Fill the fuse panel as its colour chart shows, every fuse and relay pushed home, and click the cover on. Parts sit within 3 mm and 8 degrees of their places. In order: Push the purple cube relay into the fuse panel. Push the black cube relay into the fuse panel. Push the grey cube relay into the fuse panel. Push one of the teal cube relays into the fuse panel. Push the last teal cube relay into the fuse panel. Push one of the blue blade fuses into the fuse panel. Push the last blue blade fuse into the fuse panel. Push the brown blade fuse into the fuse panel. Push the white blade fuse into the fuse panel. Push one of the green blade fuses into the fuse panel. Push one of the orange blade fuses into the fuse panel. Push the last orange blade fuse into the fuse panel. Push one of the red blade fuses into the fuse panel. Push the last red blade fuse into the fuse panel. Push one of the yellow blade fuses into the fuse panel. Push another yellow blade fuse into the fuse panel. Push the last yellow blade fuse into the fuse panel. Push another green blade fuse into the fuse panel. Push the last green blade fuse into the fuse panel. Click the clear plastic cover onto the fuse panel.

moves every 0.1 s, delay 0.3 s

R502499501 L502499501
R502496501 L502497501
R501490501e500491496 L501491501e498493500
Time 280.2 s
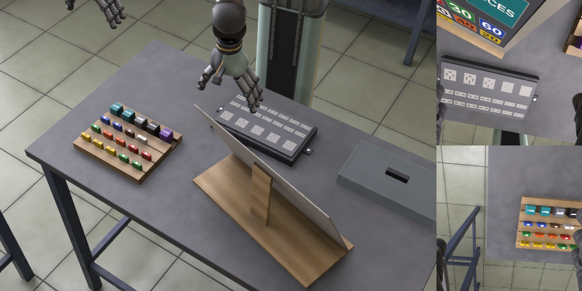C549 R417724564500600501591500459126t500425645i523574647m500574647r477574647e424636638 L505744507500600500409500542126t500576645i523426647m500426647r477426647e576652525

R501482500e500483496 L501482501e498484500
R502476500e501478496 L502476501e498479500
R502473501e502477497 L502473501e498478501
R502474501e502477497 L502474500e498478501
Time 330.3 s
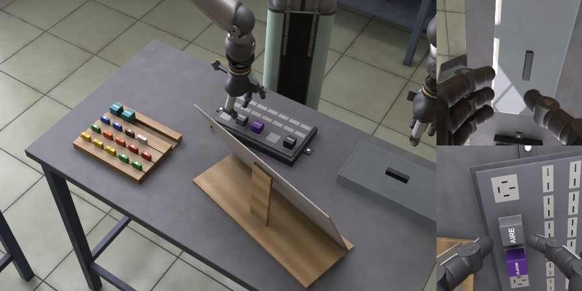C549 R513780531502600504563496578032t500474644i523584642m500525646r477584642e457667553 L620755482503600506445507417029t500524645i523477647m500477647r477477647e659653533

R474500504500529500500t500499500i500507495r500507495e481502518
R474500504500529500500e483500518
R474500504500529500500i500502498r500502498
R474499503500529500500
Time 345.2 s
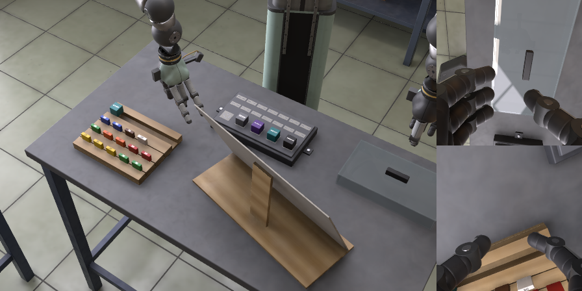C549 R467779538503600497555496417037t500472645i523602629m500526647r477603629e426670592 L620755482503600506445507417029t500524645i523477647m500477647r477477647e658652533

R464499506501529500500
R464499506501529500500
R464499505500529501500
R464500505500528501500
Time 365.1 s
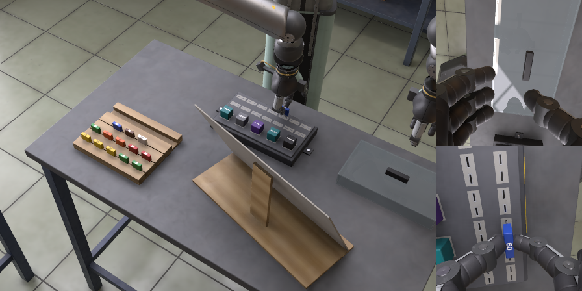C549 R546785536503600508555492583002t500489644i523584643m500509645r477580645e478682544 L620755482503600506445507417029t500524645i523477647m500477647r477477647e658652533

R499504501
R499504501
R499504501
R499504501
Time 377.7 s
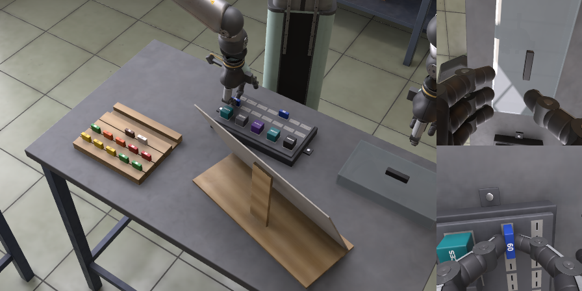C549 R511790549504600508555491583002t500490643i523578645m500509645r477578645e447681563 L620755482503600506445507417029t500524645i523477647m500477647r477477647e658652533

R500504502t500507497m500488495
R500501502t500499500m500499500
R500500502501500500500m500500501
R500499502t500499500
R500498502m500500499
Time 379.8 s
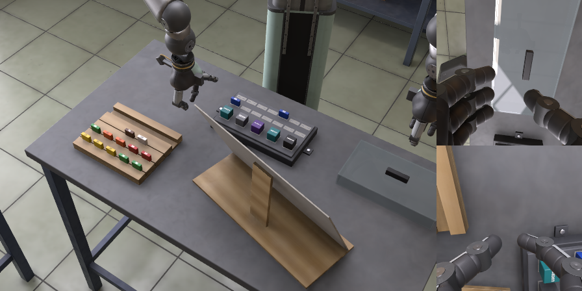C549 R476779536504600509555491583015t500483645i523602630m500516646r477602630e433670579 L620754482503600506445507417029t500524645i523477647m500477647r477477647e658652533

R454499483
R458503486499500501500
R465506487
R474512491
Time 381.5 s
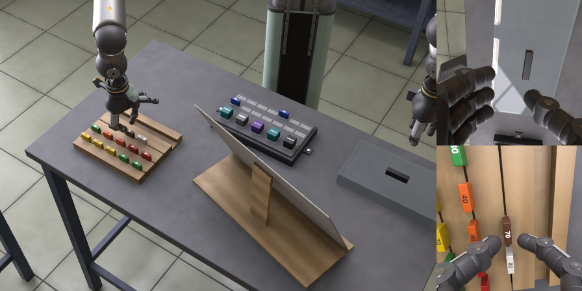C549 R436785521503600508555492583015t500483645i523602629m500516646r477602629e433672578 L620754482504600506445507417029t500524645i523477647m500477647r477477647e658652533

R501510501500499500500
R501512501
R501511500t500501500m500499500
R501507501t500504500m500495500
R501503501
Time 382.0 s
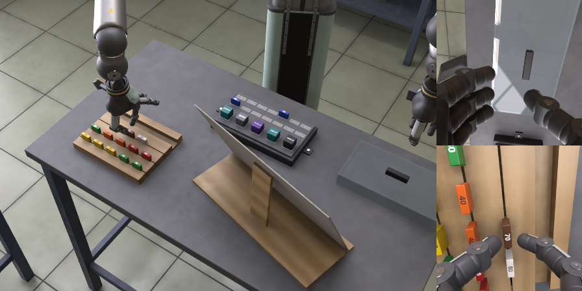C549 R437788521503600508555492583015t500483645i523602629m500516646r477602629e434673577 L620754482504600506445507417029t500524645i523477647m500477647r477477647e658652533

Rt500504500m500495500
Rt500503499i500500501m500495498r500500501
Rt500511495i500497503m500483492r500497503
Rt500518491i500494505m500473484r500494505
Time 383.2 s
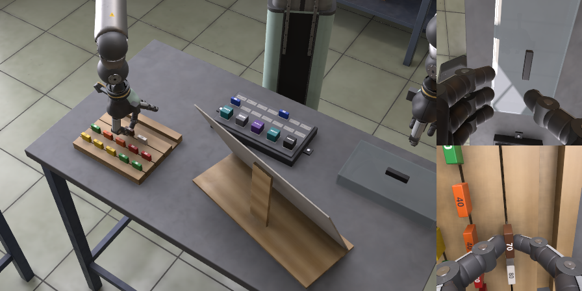C549 R437790521503600508554492583002t500489644i523594636m500509645r477594636e434674577 L620755482504600506445507417029t500524645i523477647m500477647r477477647e658652533

R526483506
R536489508i500499500m500473485r500499500
R543494509
R549497508
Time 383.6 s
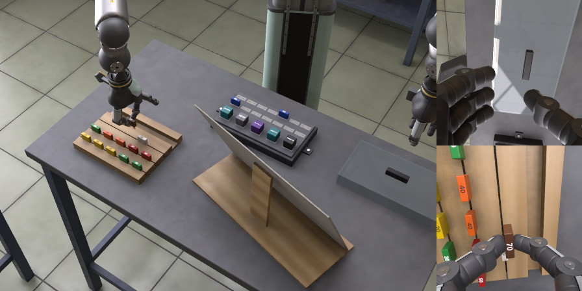C549 R440780521503600508554492584002t500489644i523586642m500509645r477586642e432669580 L620755482504600506445507417029t500524645i523477647m500477647r477477647e658652533

R552499507i500497501r500497501
R551500508i500496502r500496502e511500482
R551499507
R552499505t500517491i500495502r500496502
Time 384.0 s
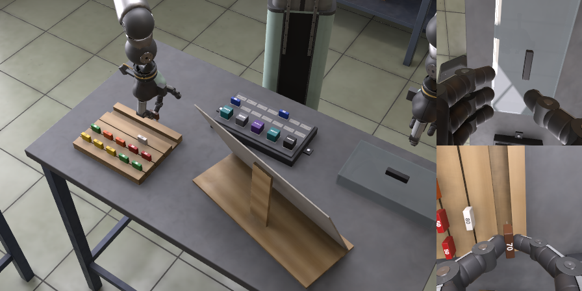C549 R458777524503600507554492584002t500489644i523585642m500509645r477584642e432668579 L620754482504600506445507417029t500524645i523477647m500477647r477477647e658652533

R552500505
R551499504
R551499503
R552499502e527504473
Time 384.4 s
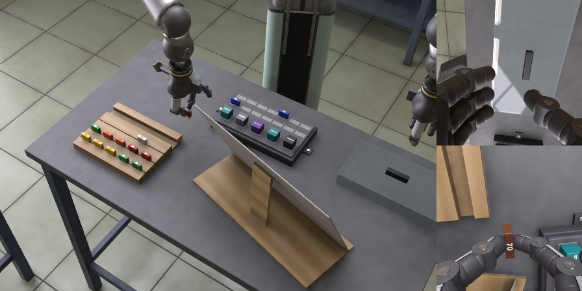C549 R477777527502600508554492584002t500489644i523581644m500509645r477581644e437669572 L620755482504600506445507417029t500524645i523477647m500477647r477477647e658652533

R551499501e531504472
R552499500e534506472
R550500500e535506474
R550499499500501499500e536504476
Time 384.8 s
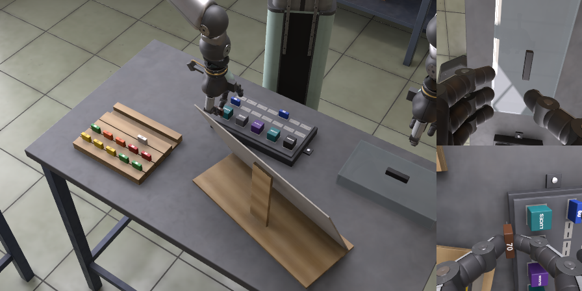C549 R502777528503600508554492584002t500489644i523577645m500509645r477579645e447671561 L620754482504600506445507417029t500524645i523477647m500477647r477477647e658651533

R551498497e540506477
R549499497t500521489m500469481r500499500e542508479
R544502497t500524487m500465477e539507483
R539505497t500525486m500464476
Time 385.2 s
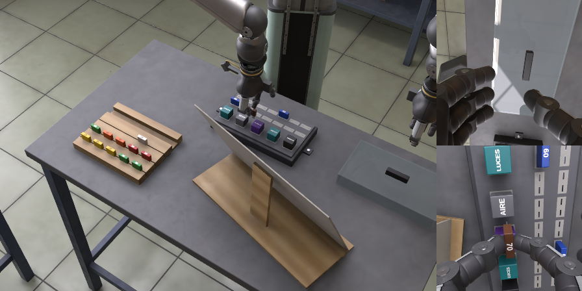C549 R522777528503600508555492583002t500489644i523577645m500509645r477579645e462673550 L620755482503600506445507417029t500524645i523477647m500477647r477477647e658652533

R528508497
R518512498
R508515500
R501514501
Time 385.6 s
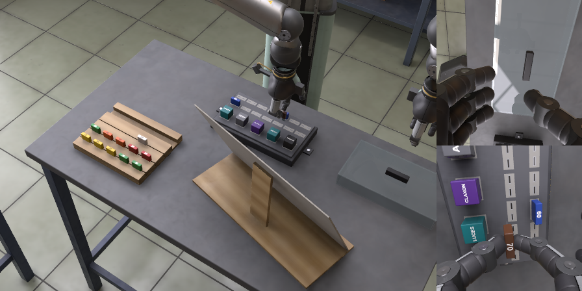C549 R544778526503600508555492583002t500489643i523577645m500509645r477578645e479676542 L620755482503600506445507417029t500524645i523477647m500477647r477477647e658652533

R499509502
hold
hold
hold
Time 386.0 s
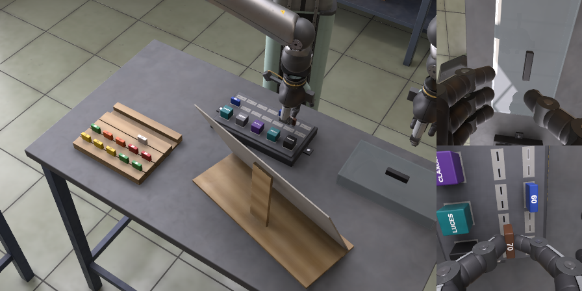C549 R550784525503600508555492583002t500490643i523577645m500509645r477578645e485680541 L620755482503600506445507417029t500524645i523477647m500477647r477477647e658652533

hold
hold
R497499501
hold
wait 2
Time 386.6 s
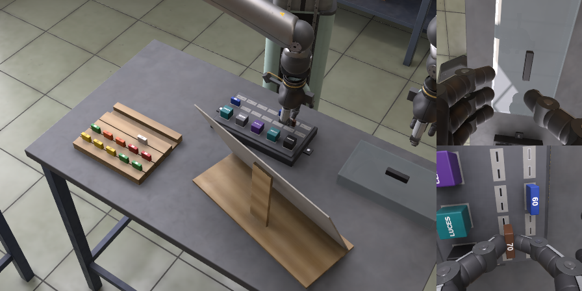C549 R550785525503600508555492583002t500490643i523577645m500509645r477578645e485681541 L620755482503600506445507417029t500524645i523477647m500477647r477477647e658652533

R499500501
R498500500
R498501500
R498501500500499500500
R499501501
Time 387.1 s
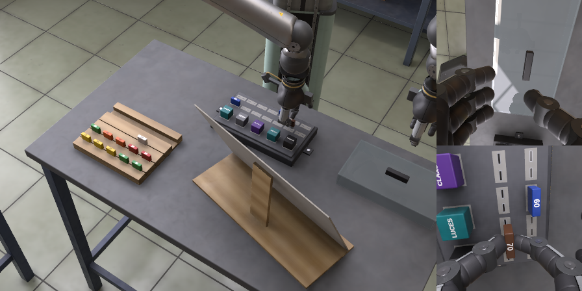C549 R549785525503600508555492583002t500490643i523577645m500509645r477578645e484681541 L620755482503600506445507417029t500524645i523477647m500477647r477477647e658652533

R500502501
R500503502
R499503502
R499503501
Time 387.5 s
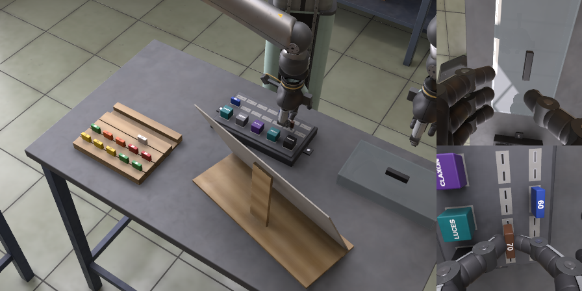C549 R549786524503600508554492584002t500490643i523577645m500509645r477578645e484681542 L620755482503600506445507417029t500524645i523477647m500477647r477477647e658652533

R498504501
R499504501
hold
hold
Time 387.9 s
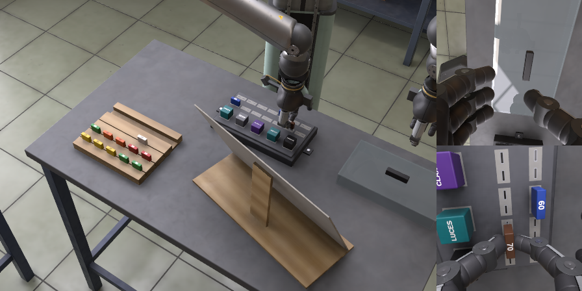C549 R549787524503600508554492584002t500490643i523577645m500509645r477578645e485682542 L620755482503600506445507417029t500524645i523477647m500477647r477477647e658652533

hold
R498504502
R498507502
R498508501
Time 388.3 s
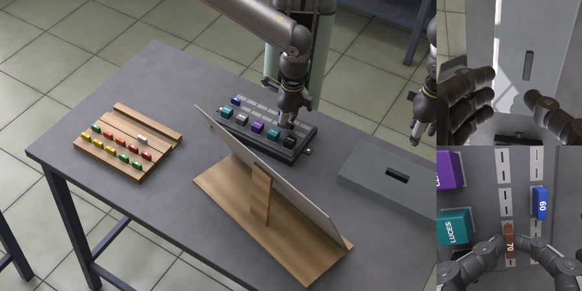C549 R549788524503600508554492584002t500490643i523577645m500509645r477578645e485682542 L620755482503600506445507417029t500524645i523477647m500477647r477477647e658652533

R499509501
R499510502
R498509501
R499507501m500463475
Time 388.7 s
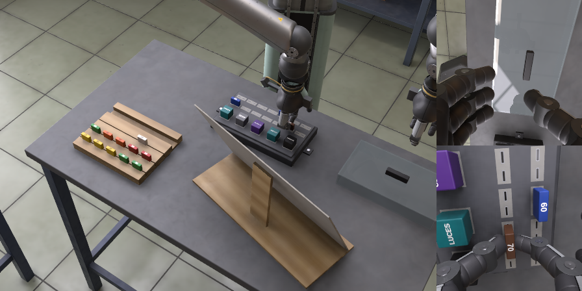C549 R549789524504600508554492584002t500490643i523577645m500510645r477578645e485683542 L620754482503600506445507417029t500524645i523477647m500477647r477477647e658652533

Rt500518491m500470483
R499504502t500506498m500489496
R499501502t500499500m500500501
R499500501
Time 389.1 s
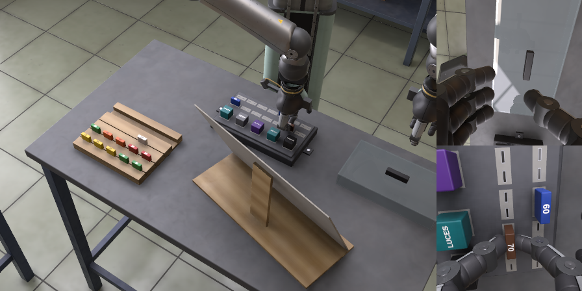C549 R549790524504600508554492584002t500490643i523577645m500510645r477578645e485684542 L620754482503600506445507417029t500524645i523477647m500477647r477477647e658652533

R499499502t500499500m500500499
R499498502m500500499
R499496502t500498500m500501499
R499490502
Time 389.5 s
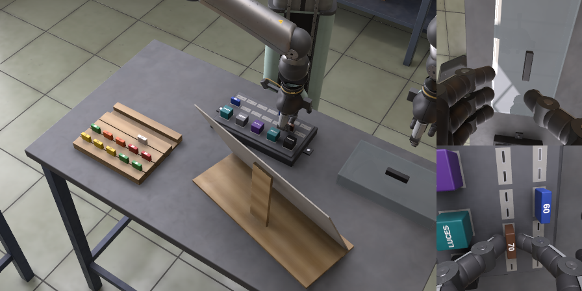C549 R549790524503600508554491584005t500489643i523577645m500512646r477578645e485684542 L620755482503600506445507417029t500524645i523477647m500477647r477477647e658652533

R498484501t500499499
R492481503
R485481505t500498500i500512494m500501500r500512494
R474485508t500497502i500514492m500502501r500514492
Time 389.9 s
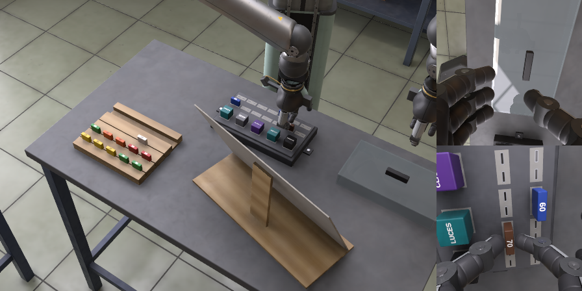C549 R549788525503600508554492584008t500487644i523577645m500513646r477578645e484683542 L620755482503600506445507417029t500524645i523477647m500477647r477477647e658652533

R464491510t500497502i500517490r500514492e470489510
R455495510i500515490m500502501r500513491
R450498509t500498501i500512492r500510493
R448500507i500507494r500509493
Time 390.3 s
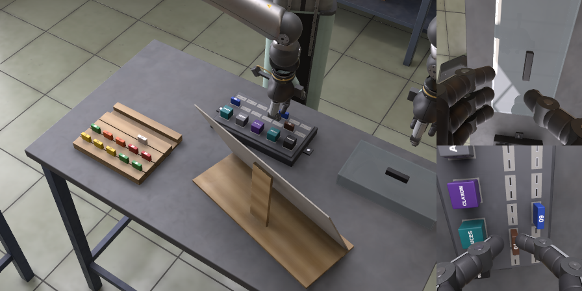C549 R540780527503600508554492584011t500485644i523588640m500514646r477588640e477678543 L620755482503600506445507417029t500524645i523477647m500477647r477477647e658652533

R447500505i500503497
R447499503i500503497
R447499502r500502498
R447500499500501501500i500504496e474493524
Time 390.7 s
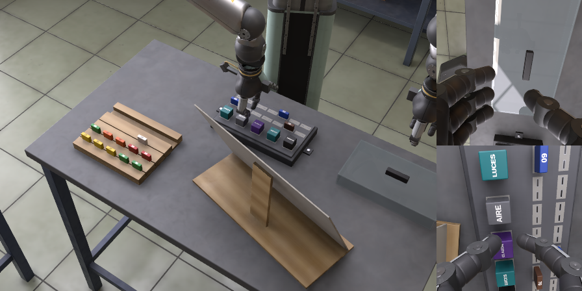C549 R518779530504600508554492584014t500483645i523600632m500515646r477600631e459675552 L620755482503600506445507417029t500524645i523477647m500477647r477477647e658652533

R448500497i500504496e479491521
R448499494
R449499492
R449499489
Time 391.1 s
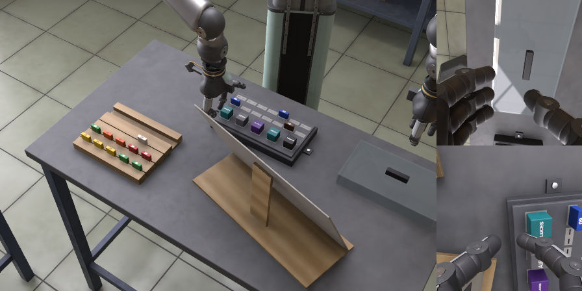C549 R495779529503600508555492583015t500483645i523600632m500515646r477602629e445672564 L620754482503600506445507417029t500524645i523477647m500477647r477477647e658651533

R450499488
R451499486
R452499484
R457502484
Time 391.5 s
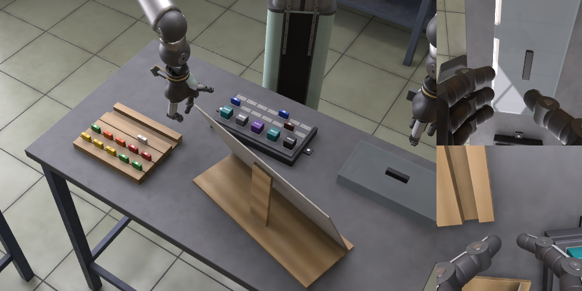C549 R472779525503600508555491583015t500483645i523600632m500515646r477602629e437670573 L620754482503600506445507417029t500524645i523477647m500477647r477477647e658652533

R464506486
R474512489e509506489
R483515492e510507488
R492510496
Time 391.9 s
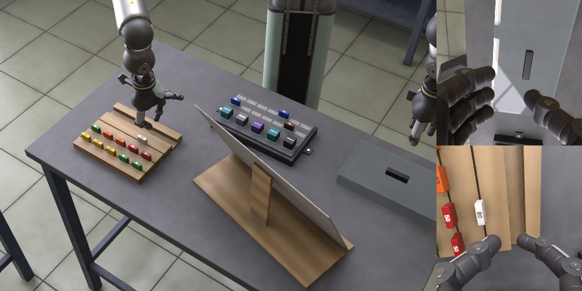C549 R452780518504600508555491583015t500483645i523600632m500515646r477602629e436670575 L620754482504600506445507417029t500524645i523477647m500477647r477477647e658652533

hold
hold
hold
R501499501
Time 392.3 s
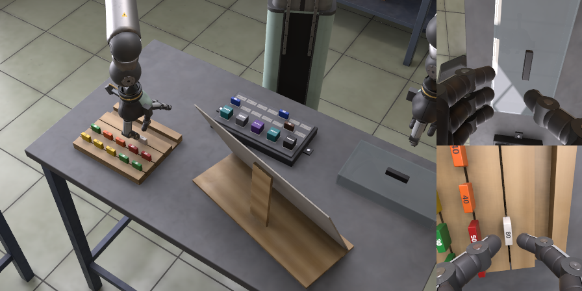C549 R446786514503600508555491583015t500483645i523600632m500515646r477602629e438672571 L620755482504600506445507417029t500524645i523477647m500477647r477477647e658652533

hold
R501502501
R502507501
R502510501
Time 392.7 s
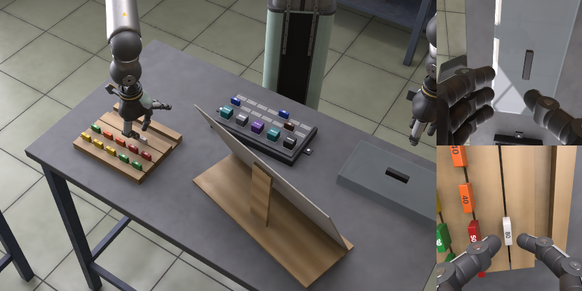C549 R446786514503600508555492583015t500483645i523600632m500515646r477602629e438672571 L620754482503600506445507417029t500524645i523477647m500477647r477477647e658652533

R502511500499500500500
R501509500t500504500i500503497m500497500
R500505501t500505500m500495500
R500502501t500505500
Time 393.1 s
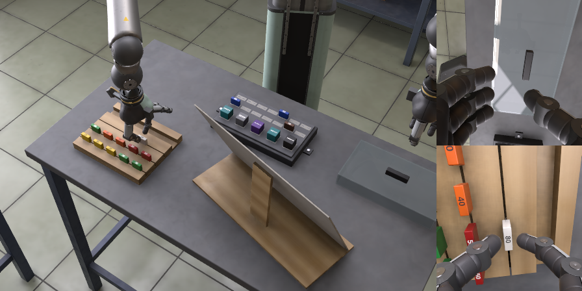C549 R446789514503600508555492583015t500483645i523600632m500515646r477602629e439674570 L620755482504600506445507417029t500524645i523477647m500477647r477477647e658652533

Rt500504499i500503497m500494498r500499501
Rt500511495i500501499m500483492r500497503
Rt500517492i500497502m500475487r500494505
Rt500516492i500495504m500478488r500494505
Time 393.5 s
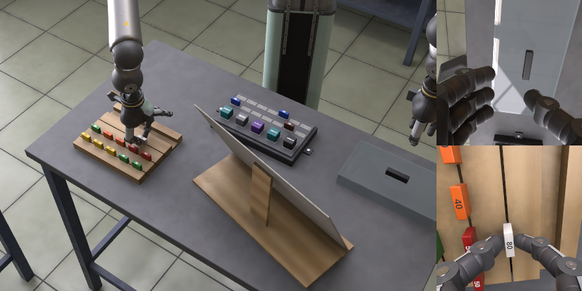C549 R446792514503600507555492583007t500487645i523599632m500512647r477602629e440676570 L620754482504600506445507417029t500524645i523477647m500477647r477477647e658652533

Rt500515493i500494504m500479489r500494505
R501495502i500496503r500494505
R501490502m500479490r500493505
R501484501r500493504
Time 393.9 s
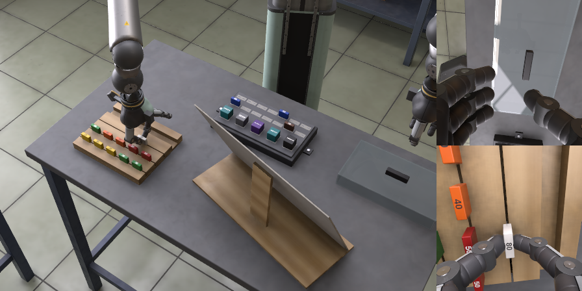C549 R446792514503600507555492583003t500488644i523593637m500509645r477597633e440676570 L620754482503600506445507417029t500524645i523477647m500477647r477477647e658652533

R501479501m500480490r500493504
R505476502t500514494i500499500r500493504
R511475505t500513494r500493504
R519478509m500481490r500493504
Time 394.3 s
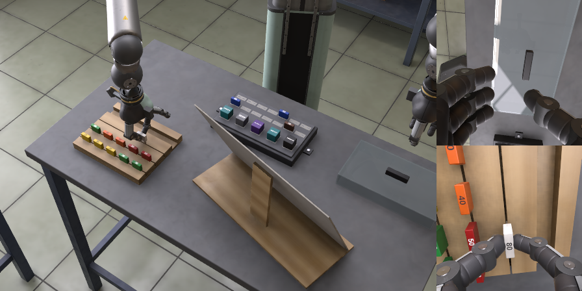C549 R446788514503600507555492583003t500488644i523589640m500509646r477590639e438674571 L620755482504600506445507417029t500524645i523477647m500477647r477477647e658652533

R529484512i500496502m500481491r500494503
R537491515i500494503r500495502e500495499
R544497517e503497495
R547499518i500495503m500482491
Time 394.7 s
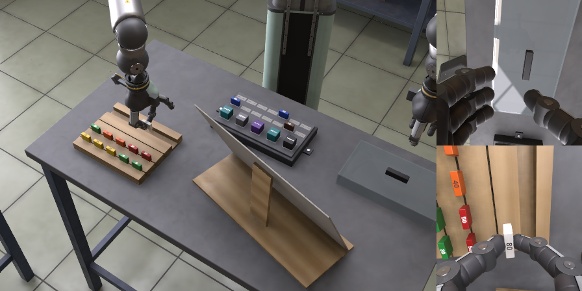C549 R452778517503600507555493583003t500488644i523588640m500509646r477582643e436669574 L620754482504600506445507417029t500524645i523477647m500477647r477477647e658652533

R549499518i500495502
R548499519
R547500519
R548500519
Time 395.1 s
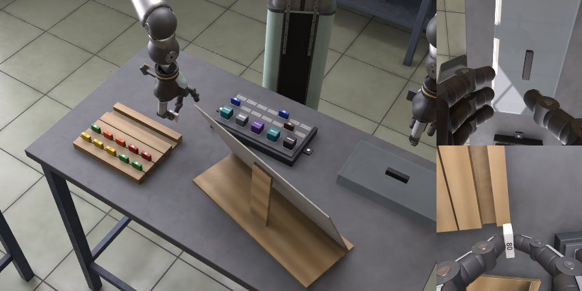C549 R471776524503600507555493583003t500488644i523582644m500509646r477577645e436668575 L620755482503600506445507417029t500524645i523477647m500477647r477477647e658652533

R548499519e517503479
R548499519501500499500
R548499519
R547500519
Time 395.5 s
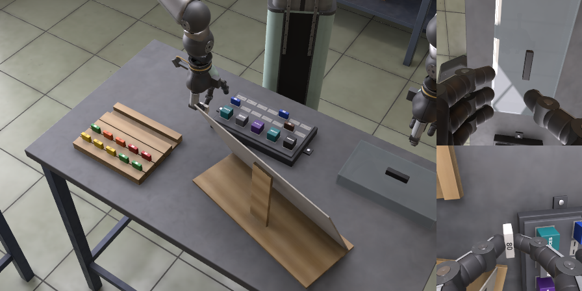C549 R492776531503600507555493583003t500488644i523578645m500509646r477577645e439670570 L620754482504600506445507417029t500524645i523477647m500477647r477477647e658652533

R548500519
R545500518t500519490i500501499m500472484r500502499
R540503516t500525485i500501500m500464475
R531506513t500526485m500463475r500501500e526507483
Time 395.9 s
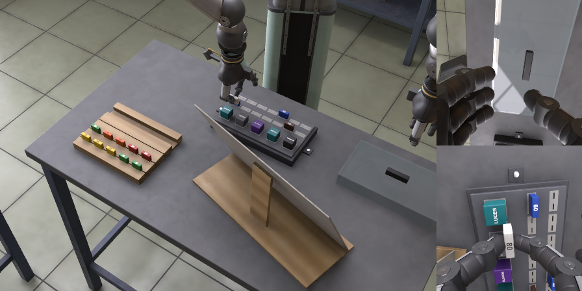C549 R512776539503600507555492583003t500488644i523578645m500509646r477577645e448672561 L620754482503600506445507417029t500524645i523477647m500477647r477477647e658652533

R522510510i500500501
R512513505m500463475r500499501
R504516503i500498500
R500512502
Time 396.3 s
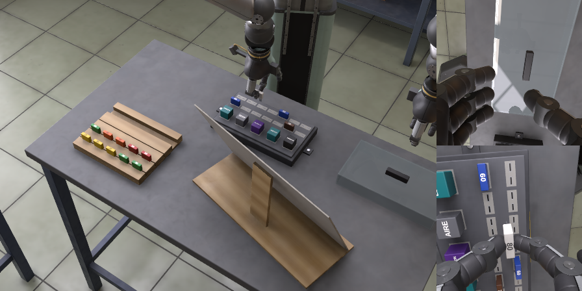C549 R529778546503600508555492583002t500489644i523579644m500509645r477579644e460676552 L620755482503600506445507417029t500524645i523477647m500477647r477477647e658652533

R499506501
R500501501500499500500
R500499501
hold
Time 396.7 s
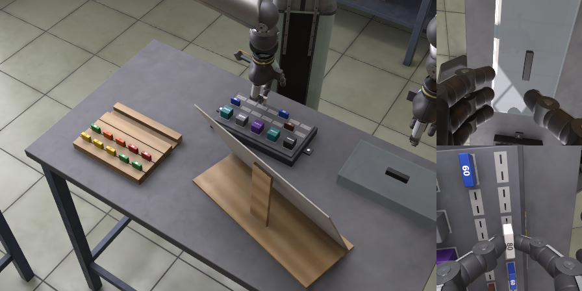C549 R531784546503600508555492583002t500489644i523577645m500509645r477578645e463680550 L620755482503600506445507417029t500524645i523477647m500477647r477477647e658652533

hold
R500500501500501500500
R500502501
R500504501
R499505501
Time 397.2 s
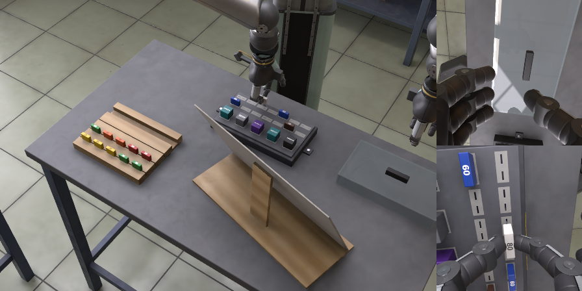C549 R531784546503600508554492583002t500489644i523577645m500509645r477578645e463680550 L620755482503600506445507417029t500524645i523477647m500477647r477477647e658652533

R499504501
R500504501
R500504501
R500504501
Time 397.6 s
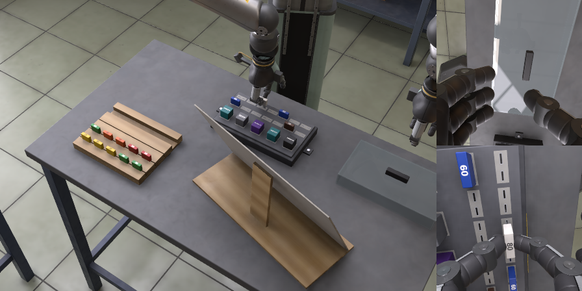C549 R531786546503600508555492583002t500489644i523577645m500509645r477578645e463681550 L620755482503600506445507417029t500524645i523477647m500477647r477477647e658652533

R499504501
hold
hold
R500503501
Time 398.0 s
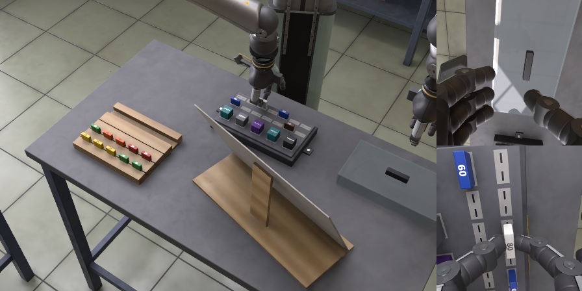C549 R531787546503600508555491583002t500490644i523577645m500509645r477578645e464682550 L620754482503600506445507417029t500524645i523477647m500477647r477477647e658652533

R500506501
R499508501
R499509502
R498509502
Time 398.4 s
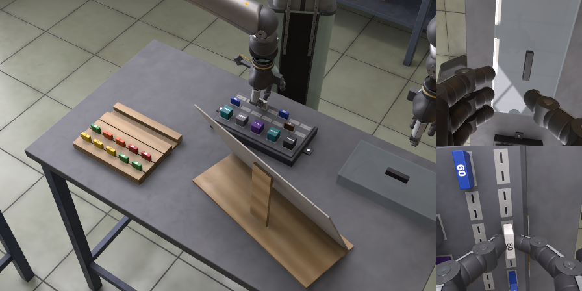C549 R531788546504600508555491583002t500490644i523577645m500509645r477578645e464682550 L620755482503600506445507417029t500524645i523477647m500477647r477477647e658652533

R499507501
R499507501
R499506502t500519490m500470482
R499503502t500507497m500489495
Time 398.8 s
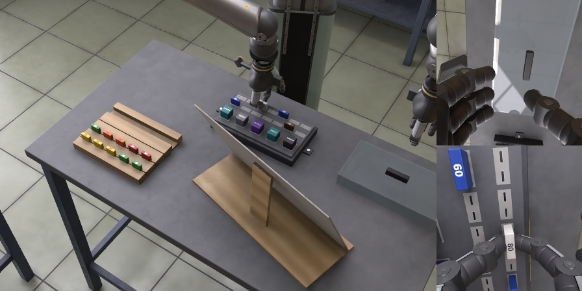C549 R531790546504600508555491583002t500490643i523577645m500510645r477578645e464684550 L620755482503600506445507417029t500524645i523477647m500477647r477477647e658652533

R499501502501500500500t500499500m500500501
R499500502
R499498502t500499500m500499500
R500497502t500499500m500499499
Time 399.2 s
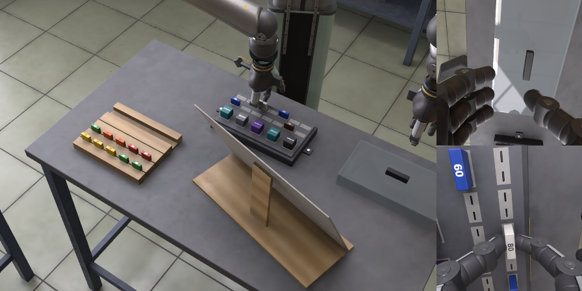C549 R531790546504600508555491583002t500490643i523577645m500510645r477578645e464684551 L620755482503600506445507417029t500524645i523477647m500477647r477477647e658652533

R500496502t500497500i500503499m500502499r500503499
R500490501
R499484500t500498500
R493481500i500505497r500505497
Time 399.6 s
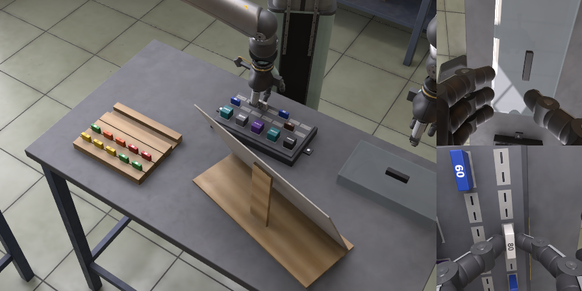C549 R531789546504600509555491583007t500488644i523577645m500512647r477578645e464683551 L620755482503600506445507417029t500524645i523477647m500477647r477477647e658652533

R484482499t500498501i500512493m500501501r500511493
R472486496i500514492m500502501r500512492e478483512
R463491495t500498501i500516490r500513491e472485518
R454495493i500512492r500512491
